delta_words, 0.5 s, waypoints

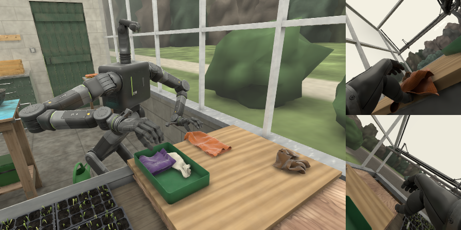R -77 349 642, 62 71 -32, 63 -70 -34, 50, tips 15 15 125, 21 79 125, 4 79 126, -12 80 122, -28 81 110. L 121 568 1168, 50 50 -71, -29 87 40, 76, tips 15 -1 125, 21 -93 126, 4 -91 125, -13 -92 121, -28 -96 107. Base. Camera 1379, -1 36 93, 100 4 0

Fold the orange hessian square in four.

R right 0 open 1t500500500i500500500m500500500r500500500l500500500 L left 2 down 5 away 3 close 15t500492500i500505500m500510500r500510500l501510502 B500500500
